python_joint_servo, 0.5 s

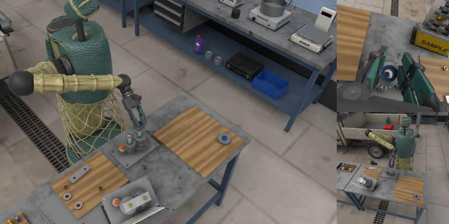R joints 130 32 64 126 -110 -72 102, 694 -36 228, 70 -5 -71, -7 -100 -1, 30. Torso joints 572. Base. Camera 1598 -658 1455, -51 47 -72, 64 77 5
arm.servo_j([2.275, 0.559, 1.111, 2.199, -1.924, -1.261, 1.775])
arm.gripper.move(0.030)
torso.move(0.572)
base.move(0.000, 0.000, 0.000)

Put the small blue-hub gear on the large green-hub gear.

arm.servo_j([2.231, 0.521, 1.084, 2.201, -1.972, -1.299, 1.884])
arm.gripper.move(0.020)
torso.move(0.573)
